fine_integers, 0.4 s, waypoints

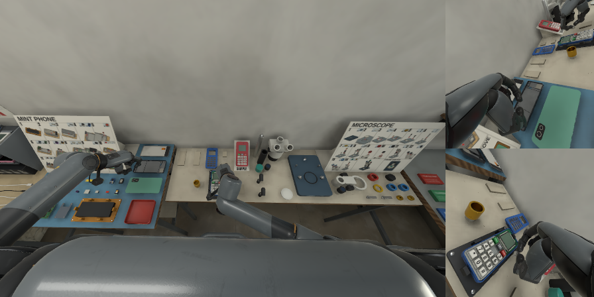R 416 -1 62, 10 -16 -98, 94 35 3, 0, tips 18 36 107, 25 55 109, 6 44 68, -13 42 60. L 424 418 140, 1 -1 -100, -82 57 -1, 2, tips 18 -33 108, 25 -60 109, 6 -44 75, -13 -40 67. Base. Camera 121 1 758, 56 1 -83, 2 -100 0
41637,-98,6190,16969,24322,-1173,0,1757,3579,10748,2465,5482,10871,560,4354,6777,-1336,4153,6014,42383,41768,14021,-14547,27763,-173,220,1750,-3310,10779,2511,-5975,10876,560,-4385,7462,-1311,-4032,6658,0,0,0

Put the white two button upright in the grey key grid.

39690,2764,5940,21990,20141,-1836,0,1830,3873,10623,2469,5216,10733,560,4352,6824,-1323,4157,6006,42400,41790,13996,-14548,27765,-184,266,1761,-3320,10778,2502,-5983,10872,560,-4392,7395,-1321,-4033,6611,4,-8,0
